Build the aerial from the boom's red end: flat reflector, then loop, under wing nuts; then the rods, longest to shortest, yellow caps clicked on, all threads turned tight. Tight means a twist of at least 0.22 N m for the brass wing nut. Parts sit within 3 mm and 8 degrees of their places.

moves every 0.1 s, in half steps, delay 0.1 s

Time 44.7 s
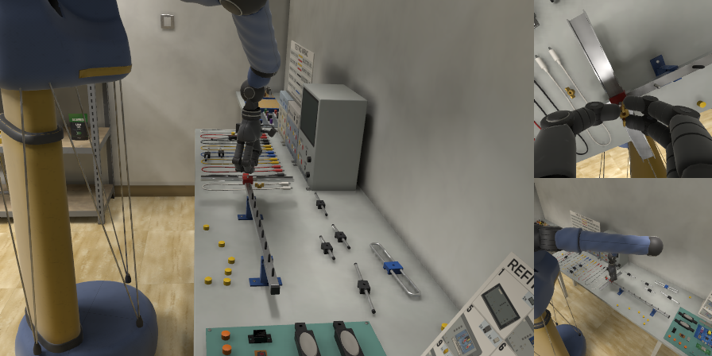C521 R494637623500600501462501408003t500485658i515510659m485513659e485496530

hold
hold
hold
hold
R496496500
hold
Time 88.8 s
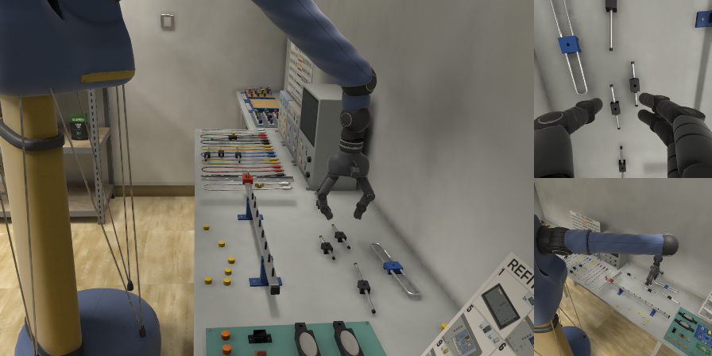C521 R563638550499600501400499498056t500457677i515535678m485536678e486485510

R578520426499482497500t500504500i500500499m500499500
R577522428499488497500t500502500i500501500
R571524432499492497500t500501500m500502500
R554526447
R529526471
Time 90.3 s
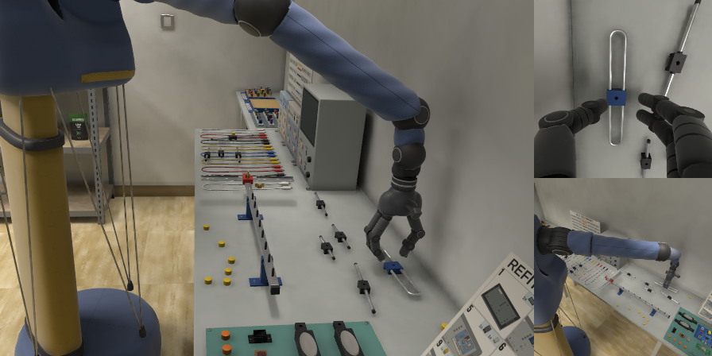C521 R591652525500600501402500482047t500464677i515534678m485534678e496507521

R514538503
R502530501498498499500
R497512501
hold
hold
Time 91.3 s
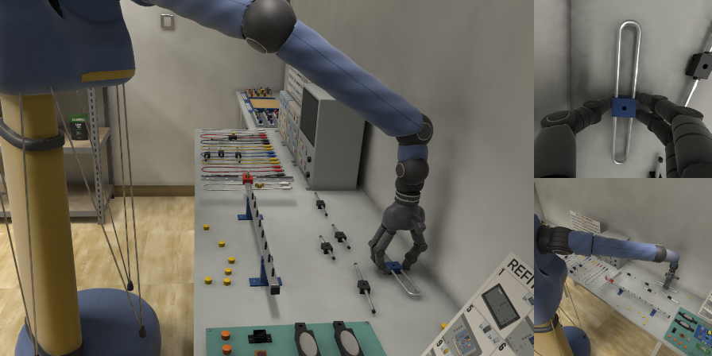C521 R595661526500600499402500479040t500468677i515531678m485531678e500515528

Rt500501500i500499500m500499500
R496494500t500510497i500493498m500493498
R491484505t500519493i500486496m500486496
R483472515501502498500t500526489i500480493m500480493
R462466530501510498500
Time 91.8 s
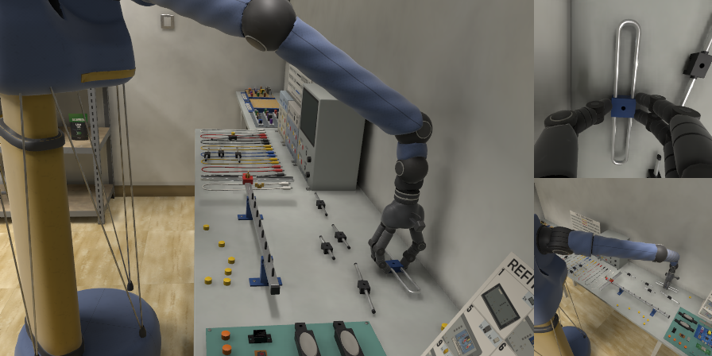C521 R594659526500600499402500480034t500472676i515529678m485529678e500514527

R439462544500520500500i500479493m500479493
R421460561502532501500t500524491
R412462572502542501500
R406462576502548501500
R406464576502550501500
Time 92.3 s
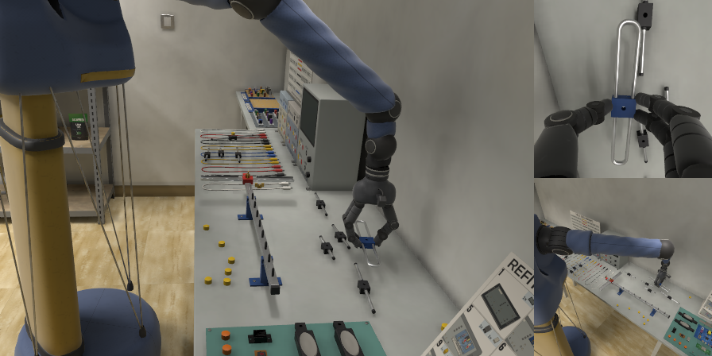C521 R576650541501600499400501508033t500472676i515529678m485529678e492497516

R407464574502552501500
R407464574501552503500
R406464576501552503500
R408466577502552501500e484482487
R407464574502552501500
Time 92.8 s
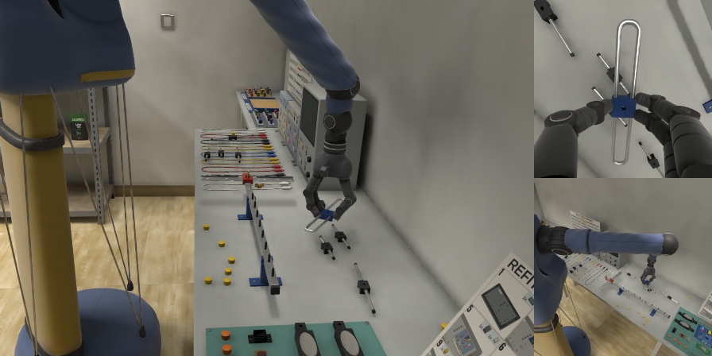C521 R550641562501600499416502554033t500472676i515529678m485529678e486483510

R406464576501550503500
R406464576501552503500
R408466577501552503500
R406466576499550502500
R408466577499550502500
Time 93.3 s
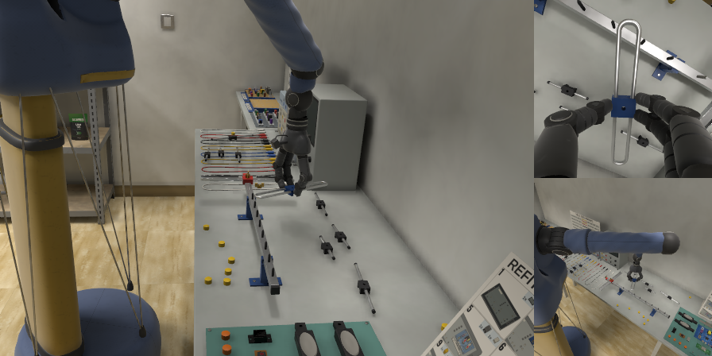C521 R525632583501600499452501587033t500472676i515529678m485529678e483479508

R408468577501546503500
R407476574502540501500
R414502568500528500500
R426528558499516502500
R457540536
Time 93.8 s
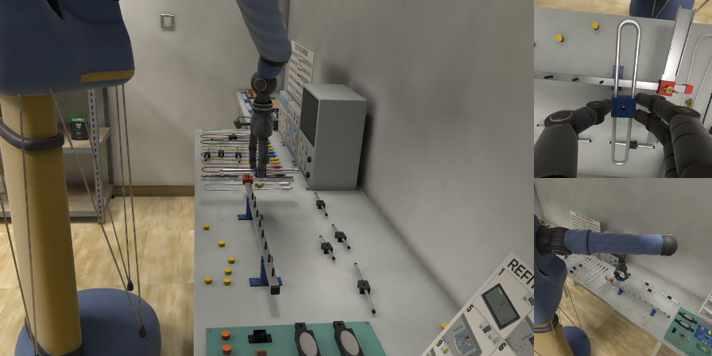C521 R501628603501600499485501599033t500472676i515529678m485529678e487485511

R482540512501502503500
R493524501
hold
hold
hold
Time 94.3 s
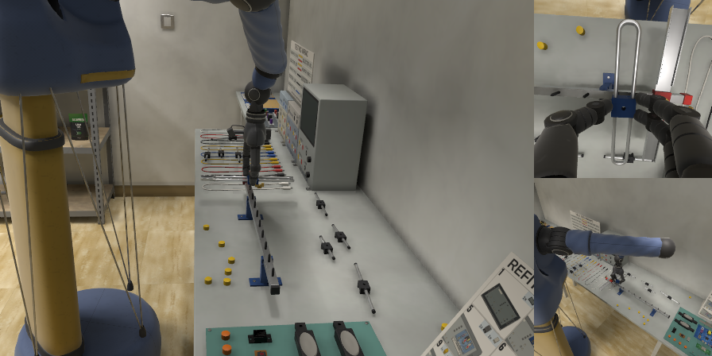C521 R497635606499600499487501599033t500472676i515529678m485529678e490493514

R493502501500502500500
R489506500
R490508498500502500500
R494506500
hold
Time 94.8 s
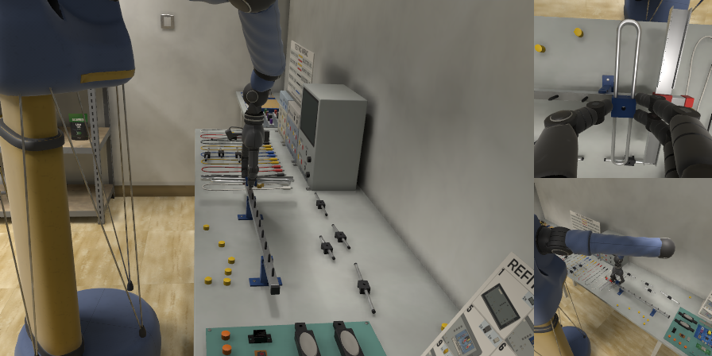C521 R496637606499600499489501599033t500472676i515529678m485529678e491494514

hold
hold
R496500500
R496504500
R497506501
R497506501
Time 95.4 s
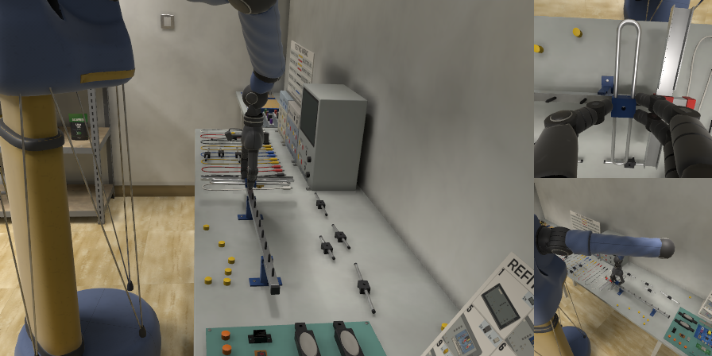C521 R496639606499600499489501599033t500472676i515529678m485529678e491495515

R496508500
R498508499
R498506499
R497506501
R497504501
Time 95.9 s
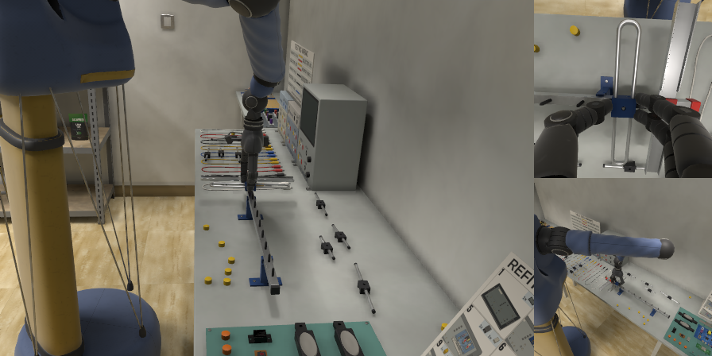C521 R496642606499600499489501599033t500472676i515529678m485529678e491496515

hold
hold
R497500501t500518494i500484495m500484495
Rt500506499i500494499m500494499
Rt500499500i500501500m500501500
Rt500499499i500502500m500503500
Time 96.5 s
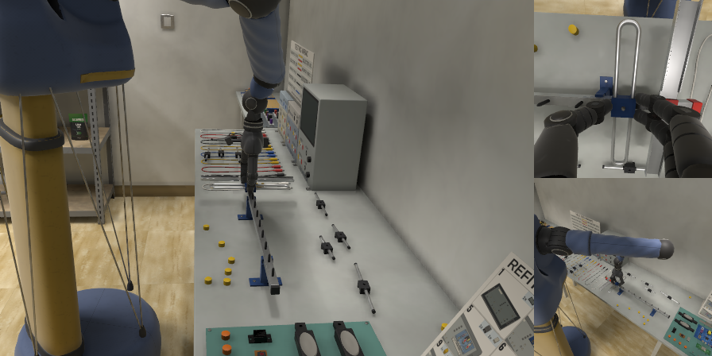C521 R496642606499600500489500599034t500471677i515529678m485528678e492497515

Rt500498499i500504500m500504500
R497498501t500497500i500504500m500505501
R497490501t500495500i500504500m500507501
R496480500499500497500t500495500m500507501
R496464500t500497500m500503500
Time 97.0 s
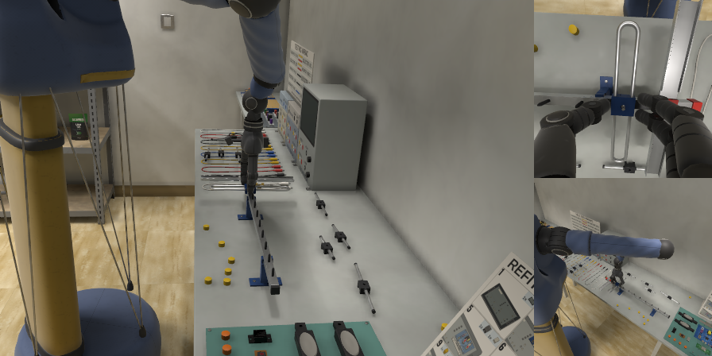C521 R496642606499600500489500599044t500467676i515534678m485533678e491496515

R498454499m500499500
R497460501m500499500
R497472501
R497484501
hold
